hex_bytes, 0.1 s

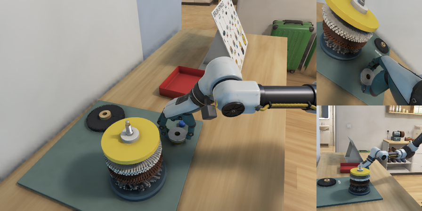R 28 433 410, 0 100 0, -96 0 29, 48, tips 15 14 124, 24 77 125, 7 77 125, -10 42 56, -22 42 51. Base. Camera 1250, -4 62 78, 100 6 0

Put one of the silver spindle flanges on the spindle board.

7F87F9807800800800A5C800800800800800800800800800800800800800800800800800800
